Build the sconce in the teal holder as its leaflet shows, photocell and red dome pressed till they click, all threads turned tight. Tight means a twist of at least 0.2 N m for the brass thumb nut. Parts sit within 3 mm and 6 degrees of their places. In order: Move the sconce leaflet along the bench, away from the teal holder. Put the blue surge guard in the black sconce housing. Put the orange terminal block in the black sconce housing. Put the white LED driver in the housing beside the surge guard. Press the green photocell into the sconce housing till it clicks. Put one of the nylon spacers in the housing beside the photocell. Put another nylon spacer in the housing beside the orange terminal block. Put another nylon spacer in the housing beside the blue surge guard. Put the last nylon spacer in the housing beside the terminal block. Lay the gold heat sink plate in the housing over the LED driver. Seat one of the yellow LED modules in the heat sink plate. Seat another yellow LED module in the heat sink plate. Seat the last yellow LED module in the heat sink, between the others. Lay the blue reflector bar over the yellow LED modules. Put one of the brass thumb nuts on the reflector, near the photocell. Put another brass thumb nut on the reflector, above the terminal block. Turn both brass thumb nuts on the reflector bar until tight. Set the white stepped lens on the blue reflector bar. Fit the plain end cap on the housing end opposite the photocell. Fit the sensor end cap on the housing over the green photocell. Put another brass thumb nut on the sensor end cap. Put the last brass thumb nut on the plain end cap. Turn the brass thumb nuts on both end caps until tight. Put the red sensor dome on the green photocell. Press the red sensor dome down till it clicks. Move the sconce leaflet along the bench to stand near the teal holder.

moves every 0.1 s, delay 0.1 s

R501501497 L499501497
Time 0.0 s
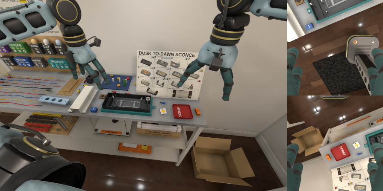C544 R544563317500600500412500547112t519434631i519566631m481566631r481434631e574513245 L447572340500600500588500452112t519566631i519434631m481434631r481566631e391532285 E528543

L498500498501500500500
L498501500503500500500
L498501506508500500500
L498501512513499499500e501497499
L499500520519500499500e499497496
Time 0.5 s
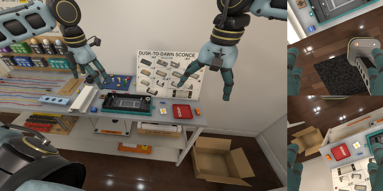C544 R544563317500600500412500547112t519434631i519566631m481566631r481434631e574513245 L447572342500600505588503452112t519566631i519434631m481434631r481566631e391533285 E528543

L501497526526501498500e497499494
L504491532532503498500e495503494
L509483535538506496500e494507493
R500501498 L517473537544510495500e493512494
L528459536550515493500e492518496
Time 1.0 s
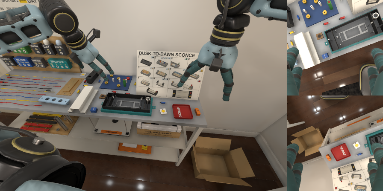C544 R544563317500600500412500547112t519434631i519566631m481566631r481434631e575513245 L449569356505589545587519454112t519566631i519434631m481434631r481566631e388534281 E528543

L543443530555521490500e493522500
L556432519556527487500e494521502
L561430506552531485500
L558437495545534484500
L550448487537536484500e497510502
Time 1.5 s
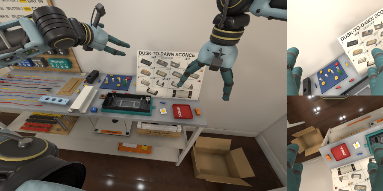C544 R544563317500600500412500547112t519434631i519566631m481566631r481434631e574513245 L469542368538533586576542450112t519566631i519434631m481434631r481566631e385540278 E528543

L540459480531537485500e499505501
L530468474528538488500
L522475466529540493500
L516481459534541500500e501511511
L512490450544542507500e502518518
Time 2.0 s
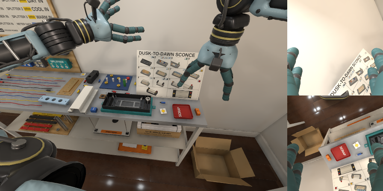C544 R544563317500600500412500547112t519434631i519566631m481566631r481434631e574513245 L485525359581489557553557437112t519566631i519434631m481434631r481566631e383542275 E528543

L510506444556541515500e505527528
L510525445566539521500e509534538
L511543453571536524500e515533545
L511556464570534527500e520528549
L509563477566532528500e526523550
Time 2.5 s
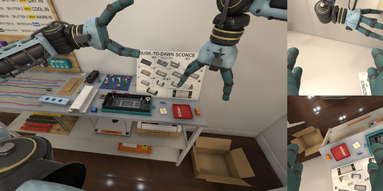C544 R544563317500600500412500547112t519434631i519566631m481566631r481434631e574513245 L490531337599492492507599492112t519566631i519434631m481434631r481566631e384550281 E528543

Re498506507 L504565490560530530500e529517548
L499563501554528530500e532512545
Re497506507 L494556509547526531500e531503541
L489547515540523530500e531497536
L486537519534520529500e529494531
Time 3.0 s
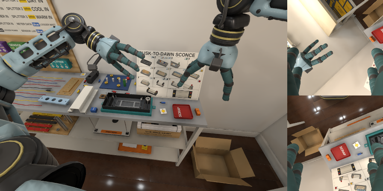C544 R544563317500600500412500547112t519434631i519566631m481566631r481434631e575513245 L490559335581550469484569570112t519566631i519434631m481434631r481566631e393556297 E528543

L484528519528516526500e526491525
L485519518522513523500
L487512514517509518500
L491507510512506513500
L495504505507503508500
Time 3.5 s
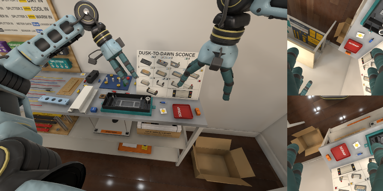C544 R544562317500600500412500547112t519434631i519566631m481566631r481434631e574513245 L483569343552582478484534593112t519566631i519434631m481434631r481566631e401553305 E528543

hold
hold
L500500498
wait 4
L501500496
hold
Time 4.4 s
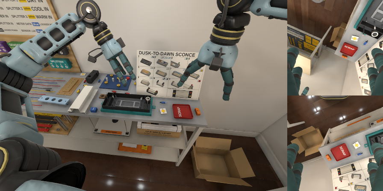C544 R544562317500600500412500547112t519434631i519566631m481566631r481434631e574513245 L482570345548586481484530594112t519566631i519434631m481434631r481566631e402552306 E528543

hold
hold
hold
B502501499
B508503495
B518507489
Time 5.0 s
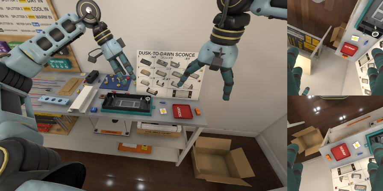C544 R544562317500600500412500547112t519434631i519566631m481566631r481434631e574513245 L482570344548586481484530594112t519566631i519434631m481434631r481566631e402553306 E528543

B529511482
B539514476
B546517472
B550518469
B552519467
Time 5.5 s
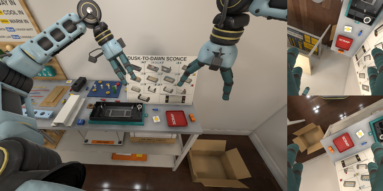C544 R544563318500600500412500547112t519434631i519566631m481566631r481434631e574513244 L483570345548586481484530594112t519566631i519434631m481434631r481566631e402552303 E528543

B552518468
B549517470
B543515473
B535513477
B526510484
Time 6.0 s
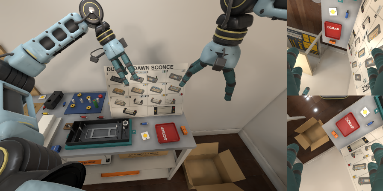C544 R545563317500600499412500547112t519434631i519566631m481566631r481434631e576513243 L484570344547586481484530594112t519566631i519434631m481434631r481566631e403552304 E528543

B515506491
hold
hold
hold
hold
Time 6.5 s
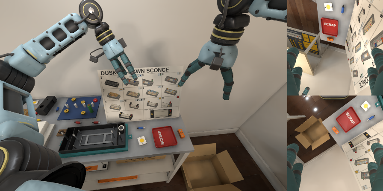C544 R545562319500600500412500547112t519434631i519566631m481566631r481434631e575514248 L483570346548586481484530594112t519566631i519434631m481434631r481566631e405552309 E528543

hold
hold
hold
hold
R510506490500498500500t500504500i500496500m500496500r500504500 L506498509t500496500i500505500m500505500r500495500
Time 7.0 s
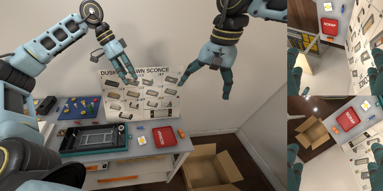C544 R545563319500600500412500547112t519434631i519566631m481566631r481434631e575514248 L484570346548586481484530594112t519566631i519434631m481434631r481566631e405552309 E528543

R521513482500496500500t500512500i500488500m500488500r500512500 L513497520t500488500i500512500m500512500r500488500
R534521473500493500500t500512500 L520496531501501500500t500488500i500512500m500512500r500488500
R542526467500492500500t500511500i500489500m500489500r500511500 L524495535t500489500i500511500m500511500r500489500
R547529461500491500500t500511500i500489500m500489500r500510500 L524495538t500489500i500511500m500511500r500489500
R548531458500490500500t500511500i500489500m500489500r500511500 L521496538502500500500t500489500i500511500m500511500r500489500
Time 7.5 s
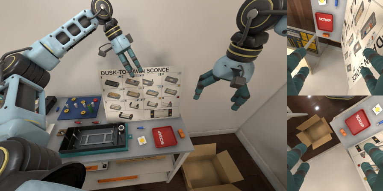C544 R556570310500600500408500540088t519449631i519553632m481553632r481447632e586514241 L490569357547586480485530594087t519551631i519448631m481448631r481552631e413551315 E528543

R549532457499489500500t500511500i500490500m500490500r500510500 L515500539t500489500i500511500m500511500r500489500
R550533457499489500500t500511500i500490500m500490500r500510500 L510503539t500489500i500511500m500511500r500489500
R551533457499489500500t500511500i500489500m500489500r500511500 L504505535t500489500i500511500m500511500r500489500
R552534457499490500500t500512500i500489500m500489500r500511500e533522455 L501505527t500495500i500510500m500510500r500490500
R551533457499489500500t500512499i500489499m500489499r500511499e532529455 L499504516t500495500i500505500m500505500r500495500
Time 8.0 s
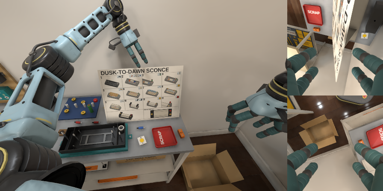C544 R577584293500600501403500525054t519467632i519537632m481537632r481463632e604520224 L494570374548586481486529595054t519534631i519464632m481464632r481536632e429549322 E528543

R549532457499490500500t500506499i500488499m500488499r500512499e529535455 Lt500498499
R546530460499490500500t500505500i500494500m500494500r500506500e525538458 Lt500492498i500509498m500509498r500491498
R542527464499492499500i500495500m500495500r500505500e519538462 Lt500499500i500501500m500501500r500499500
R535523471499493499500t500502499i500496499m500496499r500504499 Li500501500m500501500r500499500
R528518477499495499500t500509497i500485496m500485496r500515496 L500500499501500500500
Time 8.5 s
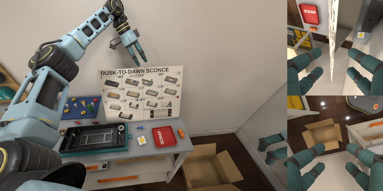C544 R597597277499600501401499511032t519477631i519525631m481525631r481475631e616534204 L494571377547586482485528595042t519529631i519471631m481471631r481529631e433548323 E528543

R518511485t500503499i500495499m500495499r500505499 Lr500501500
R509505492500498499500t500507498i500490497m500490497r500510497
Rt500495502i500506502m500506502r500495502 L499499499
Rt500495502i500506502m500506502r500494502
hold
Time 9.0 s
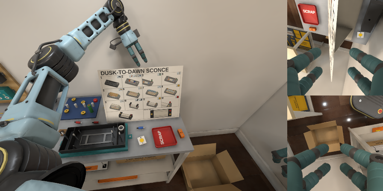C544 R603601272500600501400500507021t519481630i519518630m481518630r481482630e618541197 L494571377547586482485528595044t519530631i519470631m481470631r481531631e433548323 E528543

hold
hold
hold
R499499498 L499499500
hold
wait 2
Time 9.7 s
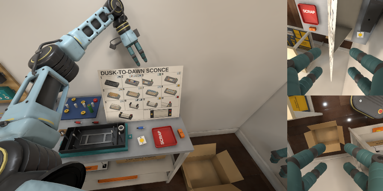C544 R603601272500600500400500507028t519478631i519522631m481522631r481478631e618541197 L494571377548586482485528595044t519530631i519470631m481470631r481531631e433548323 E528543

L500506496t500495500i500505500m500505500r500495500
L500513493
L500519491t500495500i500505500m500505500r500495500
L500521490t500495500i500505500m500505500r500495500
L500522490t500496499i500506499m500506499r500494499
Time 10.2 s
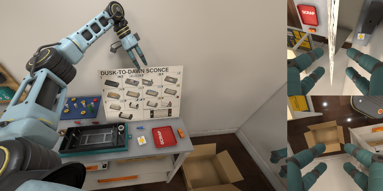C544 R603601272500600500400500507028t519478631i519522631m481522631r481478631e618541196 L494575376547586482485528595034t519525631i519475631m481475631r481526631e431550323 E528543

L501522490t500488497i500517495m500517495r500482495
L501520491t500496499i500506499m500506499r500494499
L500517492t500502501i500497501m500497501r500503501
L500511494
Lt500504501
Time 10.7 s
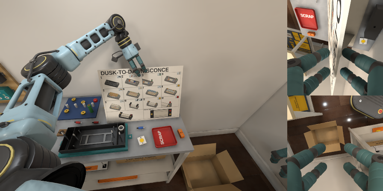C544 R603601272500600500400500507028t519478631i519522631m481522631r481478631e618541197 L495584372547586482485528595021t519520631i519482630m481482630r481518630e425554322 E528543

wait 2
Lm500499500
hold
Lt500495500i500505500m500505500r500495500
L500499499500500501500m500505500
Lt500495500r500495500
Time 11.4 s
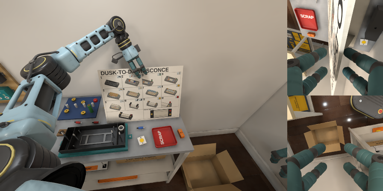C544 R603601272500600500400500507028t519478631i519522631m481522631r481478631e618541197 L495585372547586482485528595023t519520631i519481631m481480631r481520631e424555321 E528543

Lt500495500i500505500m500505500r500495500
Lt500495500i500505500m500505500r500495500
Lt500495500i500505500m500505500r500495500
Lt500495500i500505500m500505500r500495500
Lt500495500i500505500m500505500r500495500
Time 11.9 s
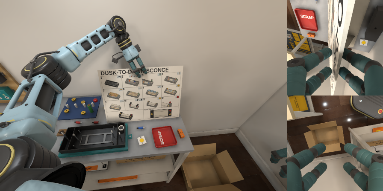C544 R603601272500600500400500507028t519478631i519522631m481522631r481478631e618541197 L495585372547587482485528595008t519512631i519488631m481487631r481513631e425555322 E528543

Lt500495500i500505500m500505500r500495500
Lt500495500i500499500m500502500r500495500
L499500499t500496500i500499500m500499500r500495500
L499500500500500499500t500491495i500516492m500515492r500487493
L499500499t500483489i500531482m500530482r500474483
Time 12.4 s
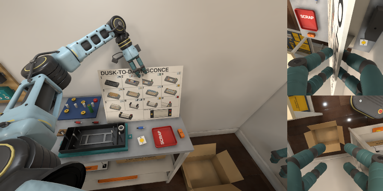C544 R603601272500600500400500507028t519478631i519522631m481522631r481478631e618541197 L495585372547587482485528595000t519506632i519489631m481490631r481506631e425555322 E528543

Lt500477483i500539471m500538471r500467473
R500499499 Lt500477485i500537473m500536473r500467474
Li500535473m500535474
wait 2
L500497492503500500500
L501495486506500500500
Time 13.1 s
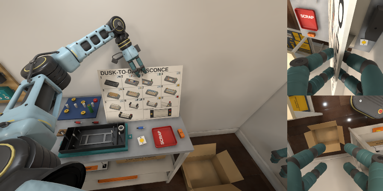C544 R603601272500600500400500507028t519478631i519522631m481522631r481478631e618541196 L495585372547586482485528595000t519505630i519493630m481493630r481505630e425555321 E528543

L501493480508501501500
L502492478509501501500
L502490479508500501500
L501488481507500501500
L501483487
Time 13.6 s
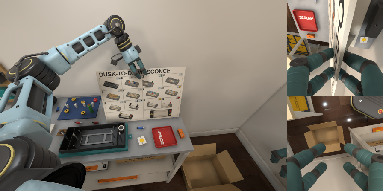C544 R603601272500600500400500507028t519478631i519522631m481522631r481478631e618541197 L496582365546588492485517597000t519505630i519493630m481493630r481505630e417555318 E528543

L500480493
L500477497
L500478499
L500484498
hold
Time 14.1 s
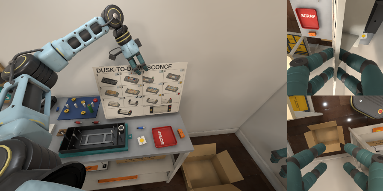C544 R603601272500600500400500507028t519478631i519522631m481522631r481478631e618541197 L496574362546589494485514598000t519505630i519493630m481493630r481505630e417553318 E528543

hold
L499498499
hold
hold
L500489496
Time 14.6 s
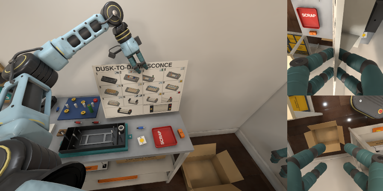C544 R603601272500600500400500507028t519478631i519522631m481522631r481478631e618541196 L496573362546589494485514598000t519505630i519493630m481493630r481505630e417552318 E528543

L500477494e502490499
L500465492
L500458490
L501455487
L501455483
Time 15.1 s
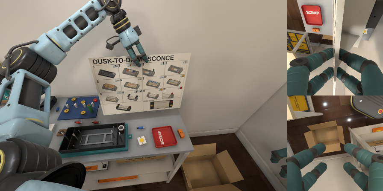C544 R603601272500600500400500507028t519478631i519522631m481522631r481478631e618541197 L496562360546589494485514598000t519505630i519493630m481493630r481505630e419548318 E528543

L502463475
L503471466
L504483458
L504491454
L504497452
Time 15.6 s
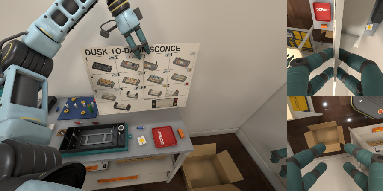C544 R603601272500600500400500507028t519478631i519522631m481522631r481478631e618541197 L497549348546589495485514598000t519505630i519493630m481493630r481505630e419543317 E528543

L504499452
L504500452
L505499453
L504499459
L503499466
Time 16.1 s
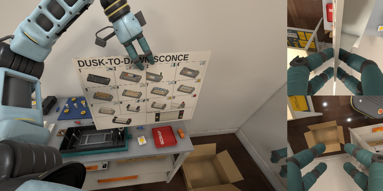C544 R603601272500600500400500507028t519478631i519522631m481522631r481478631e618541197 L500549328546589495485513598000t519505630i519493630m481493630r481505630e414544315 E528543

L501499479
L500500489
hold
hold
hold
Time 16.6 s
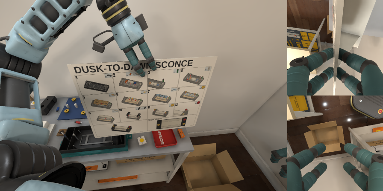C544 R603601272500600500400500507028t519478631i519522631m481522631r481478631e618541197 L500549321546589494485514598000t519505630i519493630m481493630r481505630e413543314 E528543

hold
B499501500
B498503500
B495507500
B492511500
B489515500
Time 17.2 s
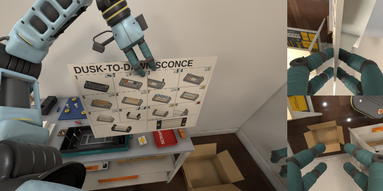C544 R602601272500600500400500507028t519478631i519522631m481522631r481478631e618541197 L500549321546589494485514598000t519505630i519493630m481493630r481505630e412543314 E528543

B486519499
B484522499
B481526499
B479529500
B476533500
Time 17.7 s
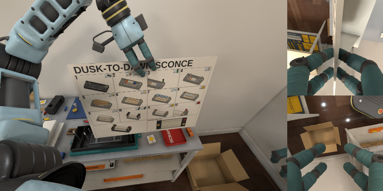C544 R603601272500600501400500507028t519478631i519522631m481522631r481478631e618541197 L500549321546589494485514598000t519505630i519493630m481493630r481505630e412543314 E528543

Lt500478486r500467473 B474536500
B471539499
B469542499
B467545499
B466548499
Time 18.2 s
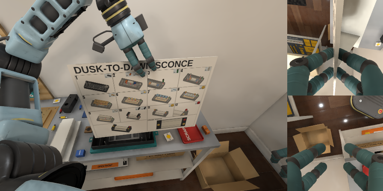C544 R603601272500600500400500507028t519478631i519522631m481522631r481478631e618541197 L500549321546589494485514598000t519505630i519493630m481493630r481505630e412543314 E528543

B464550499
B462552499
B460554499
B458556499
B457558499
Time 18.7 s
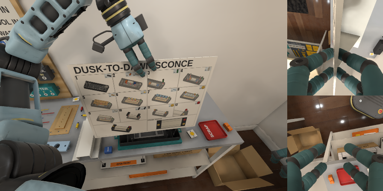C544 R603601272500600500400500507028t519478631i519522631m481522631r481478631e618541196 L500549321546589494485515598000t519505630i519493630m481493630r481505630e413543313 E528543

B456560499
B456561499
B455561499
B454562499
B453563499
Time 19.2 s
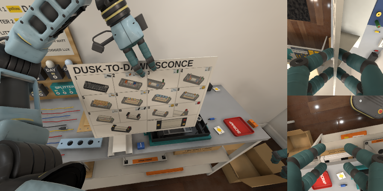C544 R603601271500600500400500507028t519478631i519522631m481522631r481478631e619541195 L500549321546589494485515598000t519505630i519493630m481493630r481505630e413543313 E528543

B454563499
B454563499
B454563499
B454563499
B454562499
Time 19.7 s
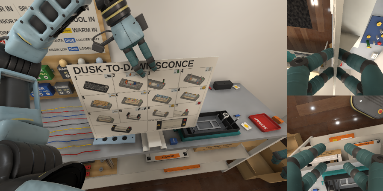C544 R603601271500600500400500507028t519478631i519522631m481522631r481478631e619541194 L500549320546589494485514598000t519505630i519493630m481493630r481505630e413543313 E528543

B455561499
B456560499
B457559499
B458558499
B460556499
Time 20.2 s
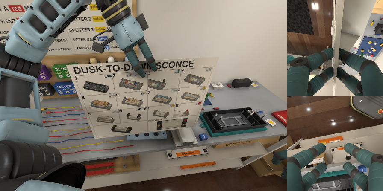C544 R603601271500600500400500507028t519478631i519522631m481522631r481478631e619541194 L501549320546589494485514598000t519505630i519493630m481493630r481505630e414543313 E528543

B461554499
B462551499
B464549499
B466547499
B468544499
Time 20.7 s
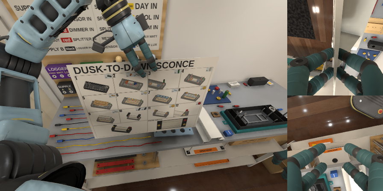C544 R603601270500600500400500507028t519478631i519522631m481522631r481478631e619541193 L501549320546589494485514598000t519505630i519493630m481493630r481505630e414543313 E528543

B470541500
B473538500
B475535499
L501499500 B477531499
B480528500
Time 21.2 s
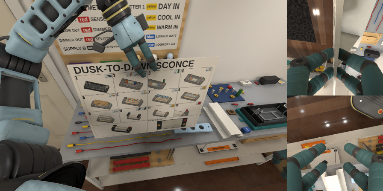C544 R603601272500600501400500507028t519478631i519522631m481522631r481478631e619541196 L501549321546589494485514598000t519505630i519493630m481493630r481505630e414543315 E528543

B483525500
B485521499
B488517499
R501500497500500500500 L501498496501500500500 B491513500
B493510500
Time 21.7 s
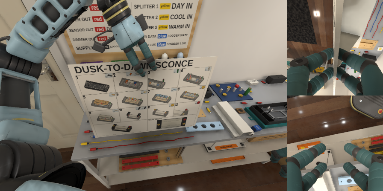C544 R603601272500600500400500507028t519478631i519522631m481522631r481478631e619541197 L500549322546589494485515598000t519505630i519493630m481493630r481505630e414543314 E528543

B495506500
hold
hold
hold
L501508497
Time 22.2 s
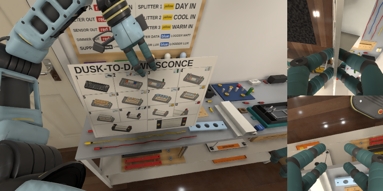C544 R603601272500600500400500507028t519478631i519522631m481522631r481478631e619541197 L500549322546589494485514598000t519505630i519493630m481493630r481505630e413543314 E528543

L500517495
L500528494
L500533494
L501538493t500479487m500535473
L501541492
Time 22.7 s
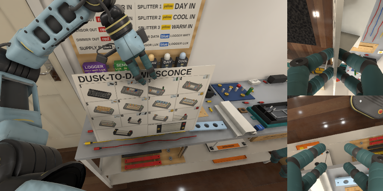C544 R603601272500600500400500507028t519478631i519522631m481522631r481478631e618541197 L501557320546589495485514598000t519505630i519493630m481493630r481505630e410547313 E528543

L501540493
L501537494
L500531496
L500527497
L499520498
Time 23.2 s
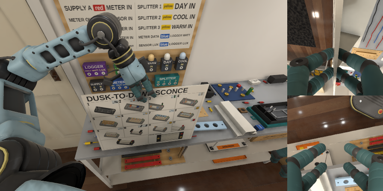C544 R603601272500600500400500507028t519478631i519522631m481522631r481478631e618541197 L502574318546589494485514598000t519505630i519493630m481493630r481505630e405552311 E528543

L499515499
L498509504498500500500
L498506509496500499500
L497503514494499499500
L497502516493499499500
